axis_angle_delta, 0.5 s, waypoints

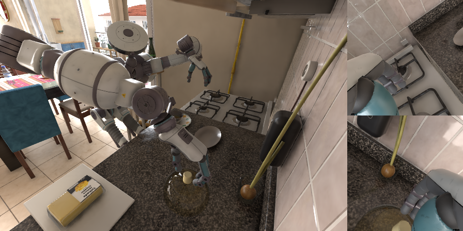R 847 -456 105, 0 0 -100, 100 0 0, 47, tips 22 24 153, 30 91 155, 6 93 155. L 582 182 171, 0 1 -100, -100 0 0, 104, tips 21 4 153, 30 -120 155, 5 -120 155. Camera 978 -771 510, -44 74 -51, 85 53 2

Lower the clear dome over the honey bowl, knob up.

right position: 0.0 0.0 -1.2; gripper: 1.5; thumb: 0.0 1.6 0.0; index: 0.0 -1.5 0.0; middle: 0.0 -1.6 0.0
left position: 0.0 0.0 0.0; gripper: 10.4; thumb: 0.0 0.1 0.0; middle: 0.0 0.0 0.0
